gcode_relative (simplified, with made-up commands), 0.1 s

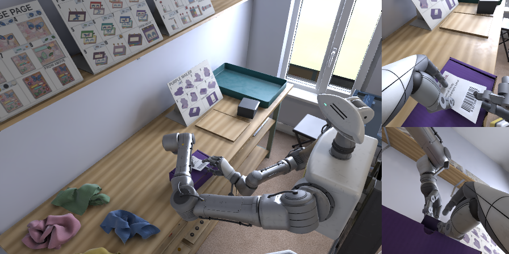R 592 -37 96, 95 6 -31, 31 -6 95, 8, tips 16 33 133, 17 69 135, 7 47 78, -11 43 71. L 666 -26 85, -46 -13 -88, -68 70 25, 15, tips 15 -28 135, 17 -71 134, 7 -47 80, -11 -44 71. Base. Camera 36 859 1172, 46 -64 -62, -82 -58 -1

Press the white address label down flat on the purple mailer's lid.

T1 G91 G1 X-0.1 Y0.1 Z-0.8 A0.0 B0.0 C0.0 S15.5
T2 G91 G1 X0.0 Y0.0 Z0.0 A0.0 B0.0 C0.0 S25.9
T2 M100 (index) 0.0 -1.2 -0.1
